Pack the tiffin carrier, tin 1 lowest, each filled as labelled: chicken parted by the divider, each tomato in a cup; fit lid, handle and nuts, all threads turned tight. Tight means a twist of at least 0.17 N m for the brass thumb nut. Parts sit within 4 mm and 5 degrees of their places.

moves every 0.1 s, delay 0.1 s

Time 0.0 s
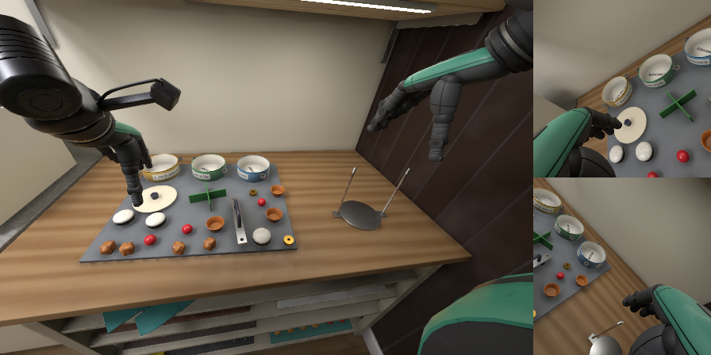C537 R562530325500600500463500593096t515488623i521606624m504606625r487607622l472604602e624538267 L445558320501600499537499407096t515512623i521394624m504394625r487393622l472396602e391535244

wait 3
R500502501
R500504502
R500506503499501501500
R501507504e500506501 Le500500500
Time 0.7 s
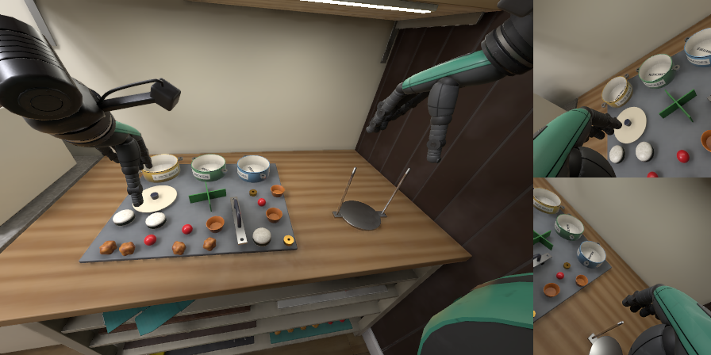C537 R562531326500600500463500593096t515488623i521606624m504606625r487607622l472604602e624538267 L445558320501600499537499407096t515512623i521394624m504394625r487393622l472396602e391535244

R500509505499501501500e499508501
R499510506499500502500e499509500
R498512506e498510501
R498513507499500502500e498510502
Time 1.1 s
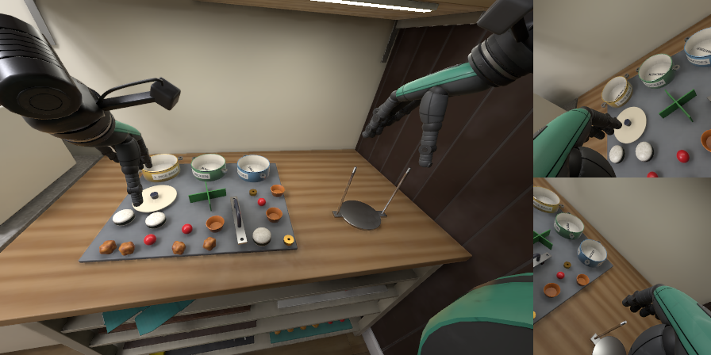C537 R562535328498600498464501593096t515488623i521606624m504606625r487607622l472604602e624541267 L445558320500600499537499407096t515512623i521394624m504394625r487393622l472396602e391535244

R496515507499500502500e498510502
R495517507499500502500e497511503
R492518507499499503500e497513503
R490518508499498503500e496513505
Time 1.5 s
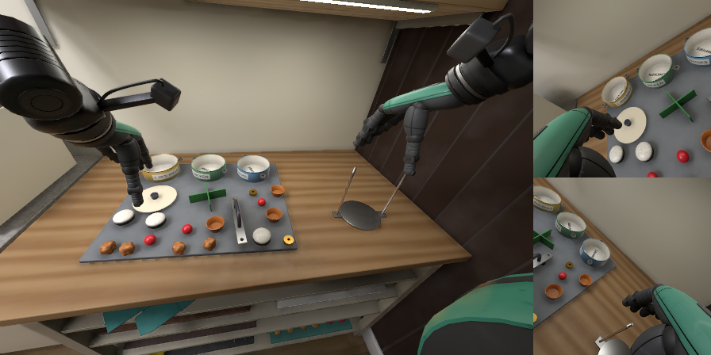C537 R560541331496600497464501593096t515488623i521606624m504606625r487607622l472604602e623545268 L445558320500600499537499407096t515512623i521394624m504394625r487393622l472396602e391535245

R487519508498497503500e496513506
R485520507499497503500e494514508
R481519506499496503500e493515510
R478520506499495502500e493515511
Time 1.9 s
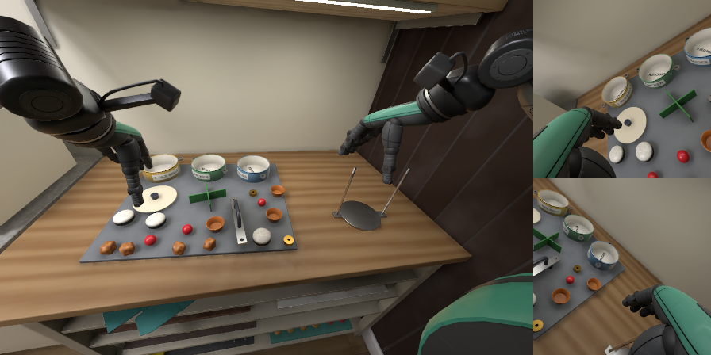C537 R554550334491599494460502592096t515488623i521606624m504606625r487607622l472604602e621552271 L445558320500600499537499407096t515512623i521394624m504394625r487393622l472396602e391535244

R475518505499494502500e492513513
R473519504500493502500e490513513
R470517502500493502500e490513514
R468516500500492502500e489511515
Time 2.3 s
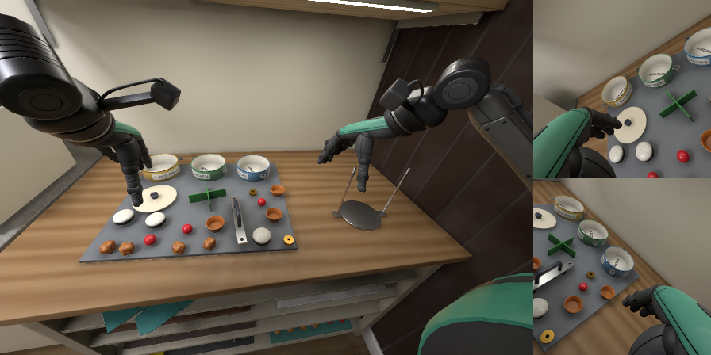C537 R543558336490599493452502588096t515488623i521606624m504606625r487607622l472604602e617556277 L445558320500600499537499407096t515512623i521394624m504394625r487393622l472396602e391535244

R467516499500492501500e488510517
R466514498501491501500e487509517
R466512497502491500500e487506517
R466512494502491500500
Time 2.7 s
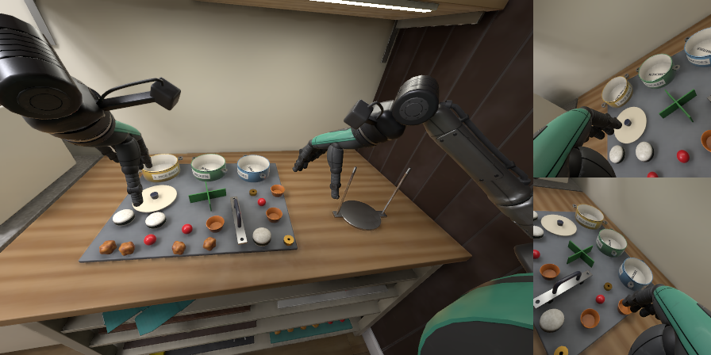C537 R532563336490599492443501582096t515488623i521606624m504606625r487607622l472604602e614558282 L445558320500600499537499407096t515512623i521394624m504394625r487393622l472396602e391535244

R468511493502491499500
R469510493502491499500e488500516
R471509493503491498500e489497515
R474508493503492498500e491495513
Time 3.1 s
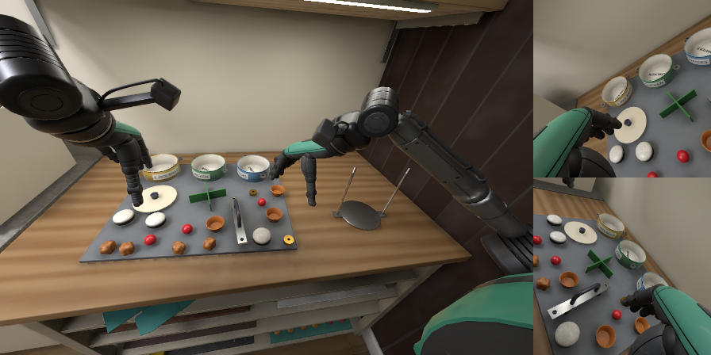C537 R519567334493600494433500575096t515488623i521606624m504606625r487607622l472604602e608560289 L445558320500600499537499407096t515512623i521394624m504394625r487393622l472396602e391535244

R477507492503493498500e491496512
R480507492503493498500e492495510
R483507492502494498500e493495509
R486505494502495498500e494495508
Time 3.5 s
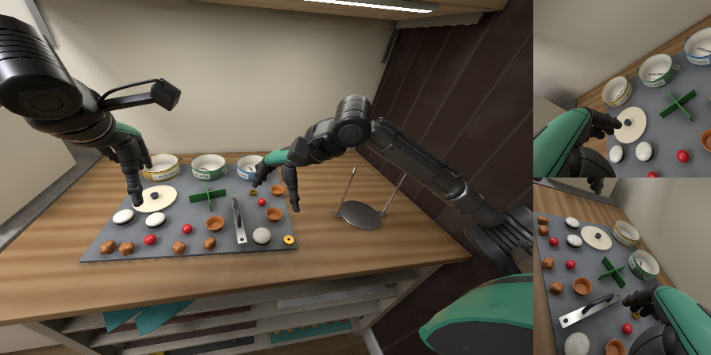C537 R510570331497600497426500567096t515488623i521606624m504606625r487607622l472604602e604558294 L445558320500600499537499407096t515512623i521394624m504394625r487393622l472396602e391535245

R488505495502496498500e495496507
R490503495502496499500e496496505
R493503496501497499500e497496504
R496502497501498499500e498498503
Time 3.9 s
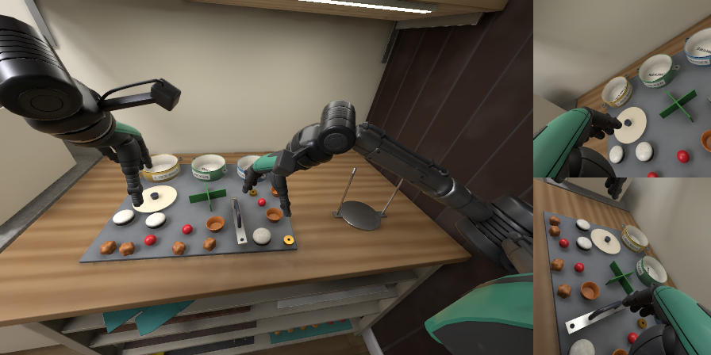C537 R505572329499600499422500563096t515488623i521606624m504606625r487607622l472604602e601556297 L445558320500600499537499407096t515512623i521394624m504394625r487393622l472396602e391535244

R498501499e500499501
hold
hold
hold
hold
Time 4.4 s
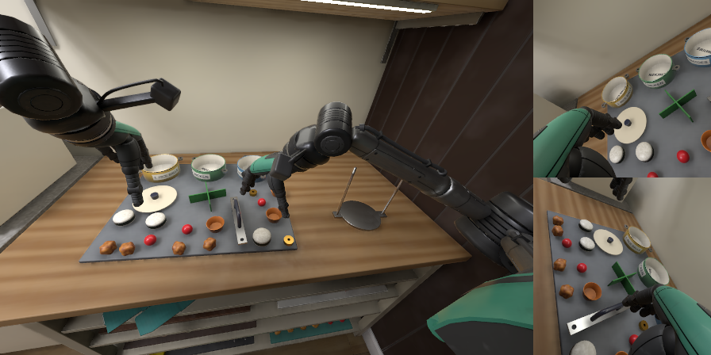C537 R505573329500600500421500562096t515488623i521606624m504606625r487607622l472604602e601556298 L445558320501600499537499407096t515512623i521394624m504394625r487393622l472396602e391535245

Ri499500500m500490500r500497501
Ri497500500m500466493r500476499l501488505
Ri495500500m501445471r501442481l505457504
Ri495500500m502450457r502439455l507437481
Rm502472461r502461450l505449456
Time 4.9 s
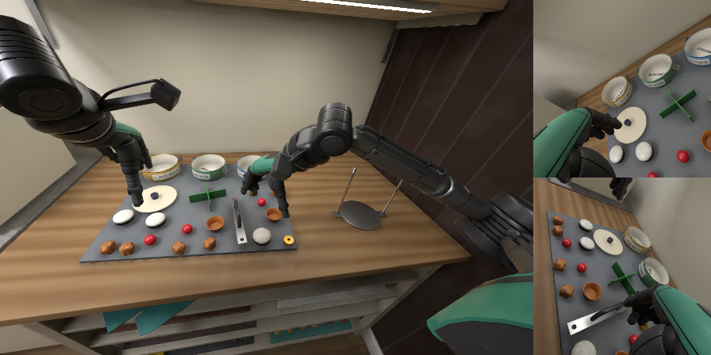C537 R505573329500600500422500562086t515488623i518605624m505571617r487579620l473589608e601556298 L445558320501600499537499407096t515512623i521394624m504394625r487393622l472396602e391535244

Rm501491479l503476457
Rm501497492r501499488
Rm500500494l500501491
Rr501500498
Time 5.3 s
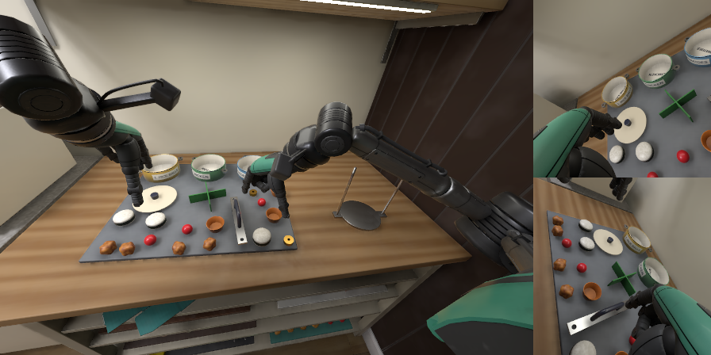C537 R505573329500600500422500562072t515488623i515605624m506543579r489540571l479538564e601556298 L445558320501600499537499407096t515512623i521394624m504394625r487393622l472396602e391535244

R500503500t500504501i500490502r500501496l500501497
R500511500t500510502i500485502
R500521500t500511501i500484501
R500533500t500513500i500488500r500500499
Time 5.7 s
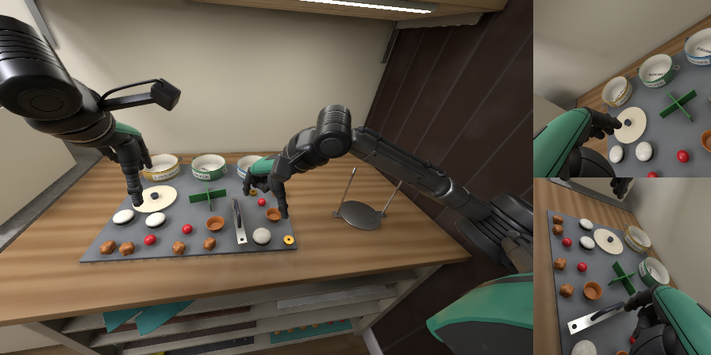C537 R505576329500600500422500562060t515494625i515594626m506544574r490541567l478539560e602556296 L445558320501600499537499407096t515512623i521394624m504394625r487393622l472396602e391535244

R500541501t500510500i500496500
R500544500t500502500i500498500
R500539500501500501500t500513500i501484499m500500498r500500498l501500499
R500529500t500504500i500498500m500499500r500500499l501500500
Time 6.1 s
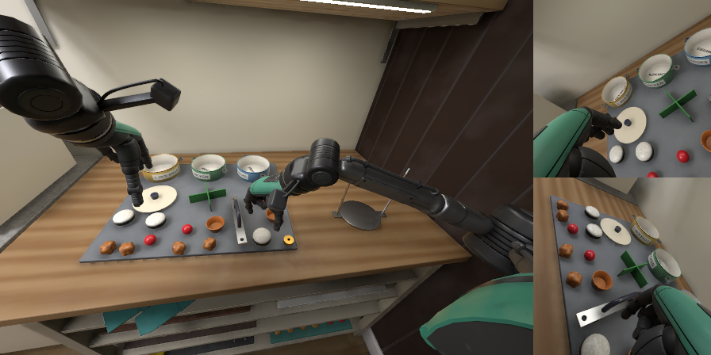C537 R505590329500600500421500562046t515504625i515587626m506544574r490540566l478539559e604559293 L445558320501600499537499407096t515512623i521394624m504394625r487393622l472396602e391535244

R500519501m500500501
Rr500500501l500500501
hold
hold
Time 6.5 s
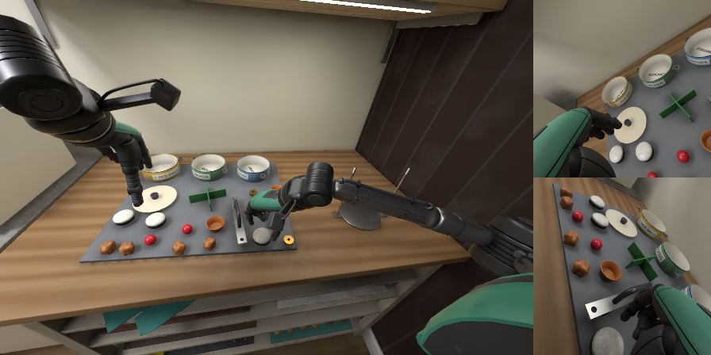C537 R505599329500600501421499562040t515509625i515584626m506544575r490540566l479539560e605561291 L445558320501600499537499407096t515512623i521394624m504394625r487393622l472396602e391535244

hold
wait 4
R500506502500501499500
R501512503
R501517503500501499500
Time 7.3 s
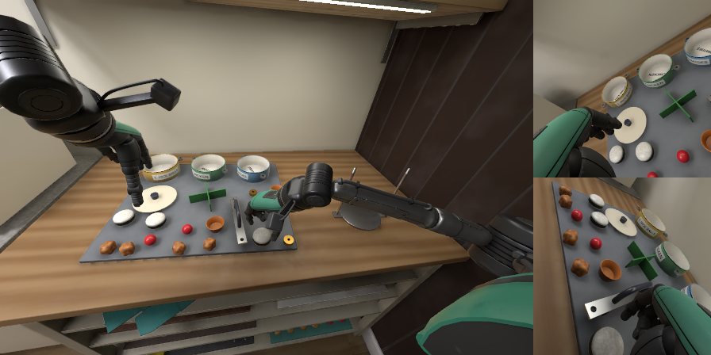C537 R505600330501600501422500563041t515509625i515584626m506544575r490540566l479539560e605561292 L445558320501600499537499407096t515512623i521394624m504394625r487393622l472396602e391535245

R501517502
R500515500
R500511500
hold
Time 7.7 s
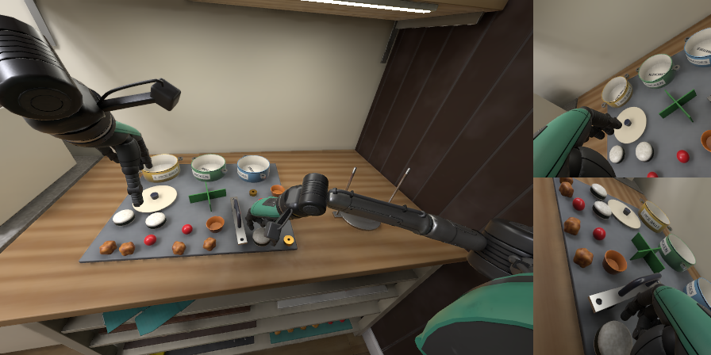C537 R505606331501600501422500563041t515509625i515584626m506544575r490540566l479539560e605563291 L445558320501600499537499407096t515512623i521394624m504394625r487393622l472396602e391535244

R500502500
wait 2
Rt500506500i500495500
Rt500511500i500489500
Rt500512500i500488500
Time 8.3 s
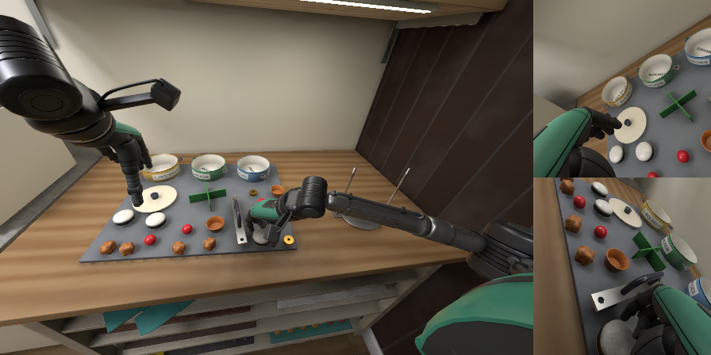C537 R505607331501600501422500563037t515511625i515582626m506544575r490540566l479539560e605564290 L445558320501600499537499407096t515512623i521394624m504394625r487393622l472396602e391535244

Rt500510500i500493500
Rt500500499i500497499
Rt500502499i500494499m500500497r500500498l500500498
Rr500500497
Rt500506499i500494499m500500497l501500497
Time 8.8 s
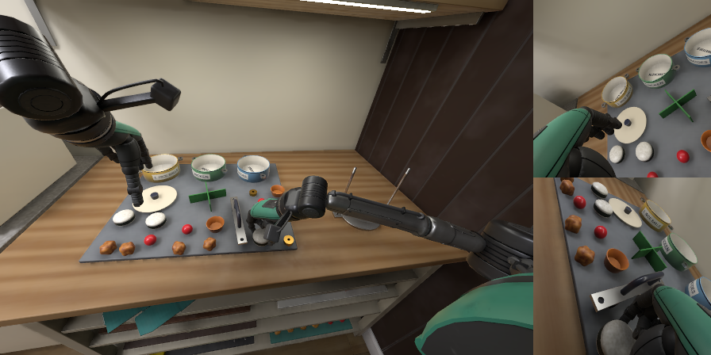C537 R505607331501600501422500563029t515516624i515575625m506544573r490540565l479539559e605564290 L445558320501600499537499407096t515512623i521394624m504394625r487393622l472396602e391535244

Rm500500497r500500497
Rm500500497r500500497l501501498
Ri501495500m500500497l500501498
R500498500
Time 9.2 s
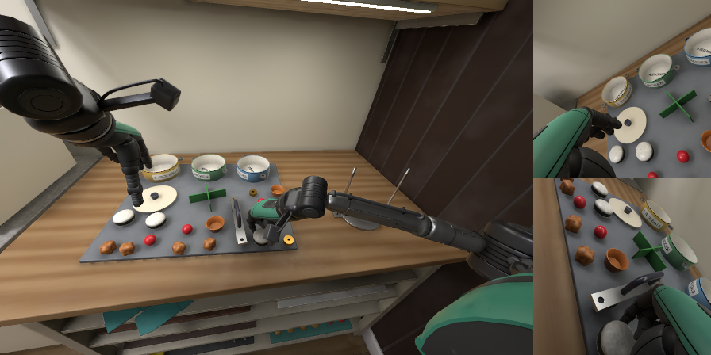C537 R505607331501600501422500563028t515517624i515574625m506544569r490540561l479540556e605564290 L445558320501600499537499407096t515512623i521394624m504394625r487393622l472396602e391535244

R500491500m500500498r500501498l500501499
R500482499
R500470499
R500461500
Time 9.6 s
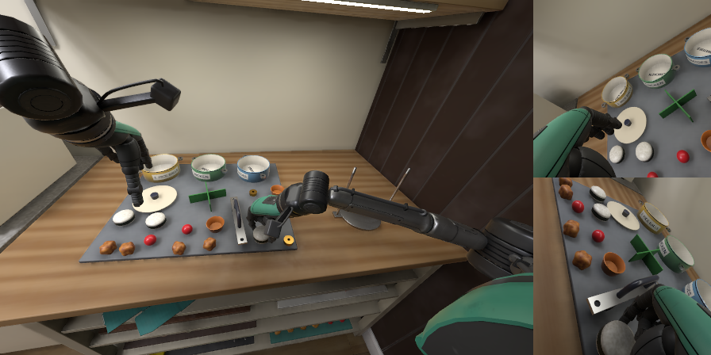C537 R505603330501600501422500563027t515517624i515574626m506544567r490541560l479541555e605563291 L445558320501600499537499407096t515512623i521394624m504394625r487393622l472396602e391535244

R500456500
R500456500
R500463499
R500473499
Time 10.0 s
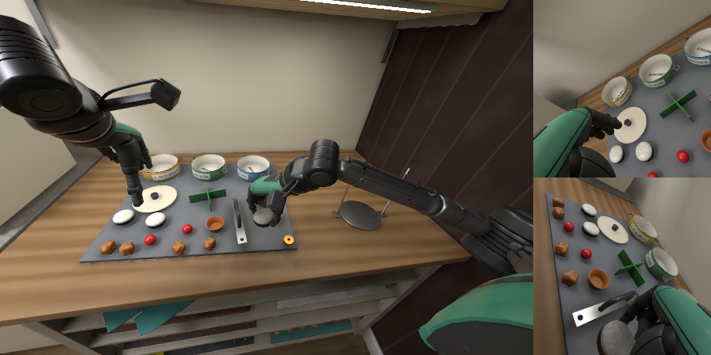C537 R505586331501600501422500563027t515517624i515574626m506544567r490541560l479541554e603559294 L445558320501600499537499407096t515512623i521394624m504394625r487393622l472396602e391535244

R500485500
Re500495502
hold
hold
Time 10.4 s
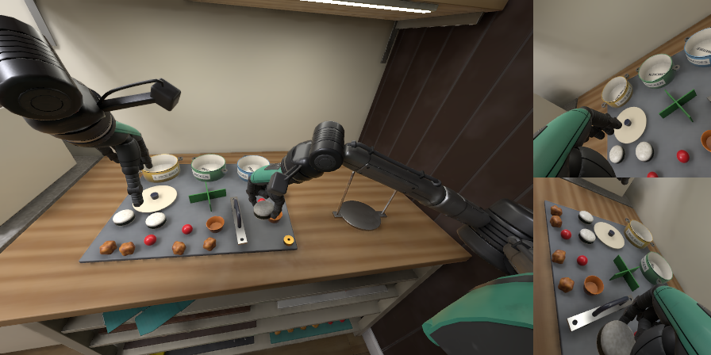C537 R505580330501600501422500563027t515517624i515574626m506544567r490541560l479541555e602557296 L445558320501600499537499407096t515512623i521394624m504394625r487393622l472396602e391535244

R500500499
L496498496
L489495491500499500500
L479491482500498500500
L468487474500497500500
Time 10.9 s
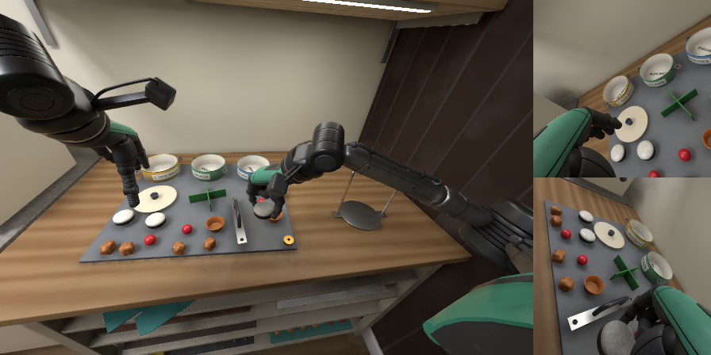C537 R505581330501600501422500563027t515517624i515574626m506544567r490541560l479541554e602557296 L443557319500600499537499407096t515512623i521394624m504394625r487393622l472396602e390535243

L459485467500496500500
L453482463500495500500
L450481460500495500500e482496445
L450480459500495500500e486494442
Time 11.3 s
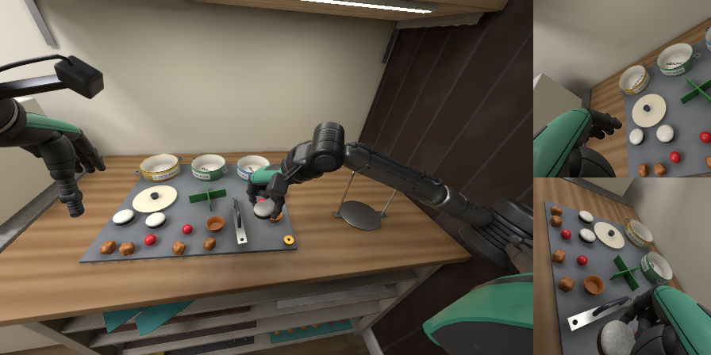C537 R505580330501600501422500563027t515517624i515574626m506544567r490541560l479541554e603557296 L428552307501600500542499409096t515512623i521394624m504394625r487393622l472396602e382534228

L450480459499495500500
L450481459499495501500
L452482462499496501500
L458484466500496500500
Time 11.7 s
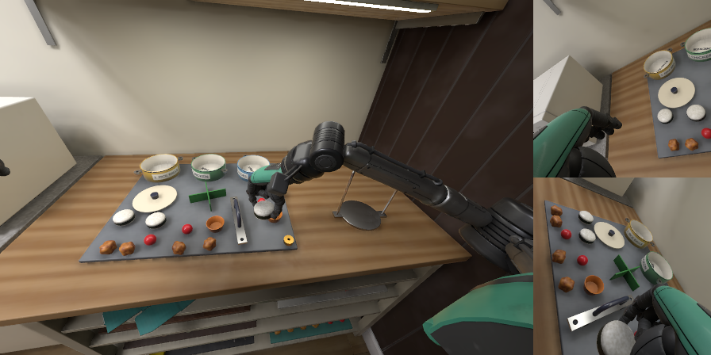C537 R505580330501600501422500563027t515517624i515574626m506544567r490541560l479541554e603557296 L408544291501600500548499412096t515512623i521394624m504394625r487393622l472396602e378533204

L466487473500497500500
L476490480
L485494488499499500500
L494497495499499500500
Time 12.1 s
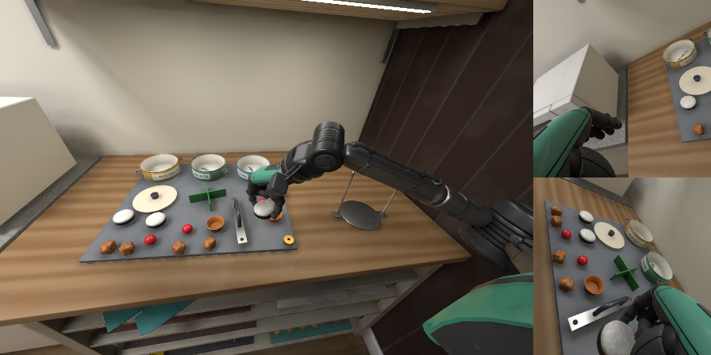C537 R505580330501600501422500563027t515517624i515574626m506544567r490541560l479541554e603557296 L394539279501600500552500414096t515512623i521394624m504394625r487393622l472396602e380533189

hold
Rt501505500i500495499
hold
hold
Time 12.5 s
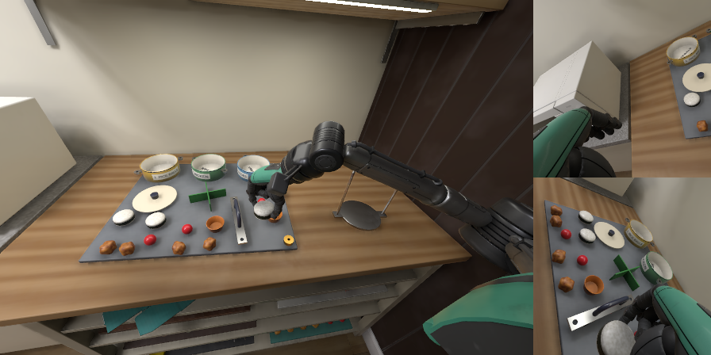C537 R505580330501600501422500563027t515517624i515574626m506544567r490541560l479541555e602557296 L393538278501600499553499415096t515512623i521394624m504394625r487393622l472396602e380533188

B503505503
B508515509
B514527517
B519537524
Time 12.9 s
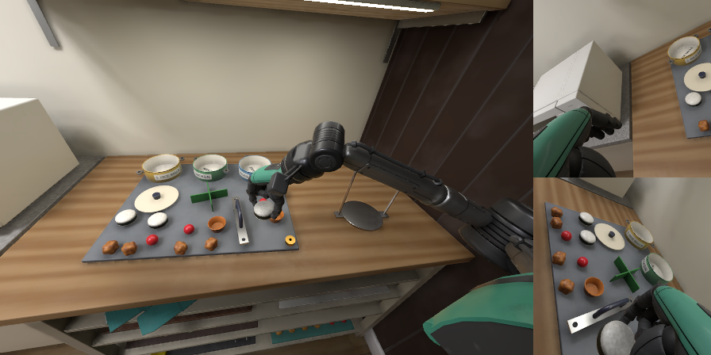C537 R504580330500600501422499563027t515517624i515574625m506544567r490541560l479541554e601557296 L392537278500600499553499415096t515512623i521394624m504394625r488393622l472396602e378533189

B523546530
B527554534
B529560538
B531563540
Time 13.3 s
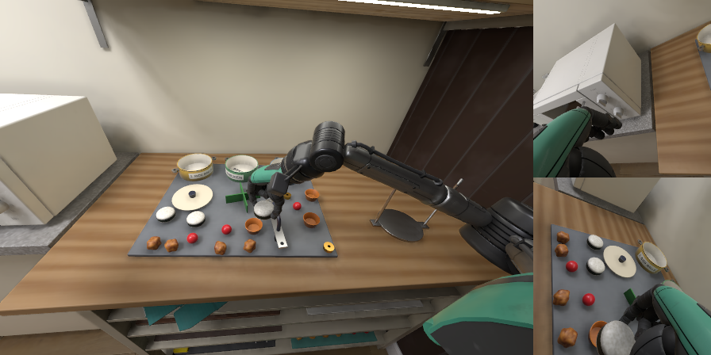C537 R505580330500600501422500563027t515517624i515574625m506544567r490541560l479541554e602557295 L393538278500600499553499415096t515512623i521394624m504394625r487393622l472396602e379533188

B531564541
B531563540
B530560538
B528555535
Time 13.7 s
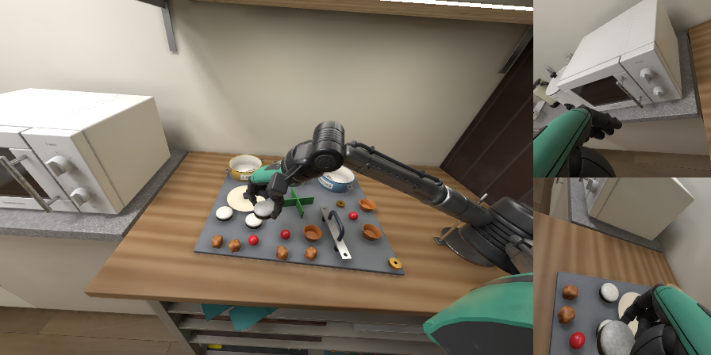C537 R505580330501600501422500563027t515517624i515574625m506544567r490541560l479541555e603557295 L393538278501600499553499415096t515512623i521394624m504394625r487393622l472396602e380533188

B524548531
B519539526
B514529519
B509518511
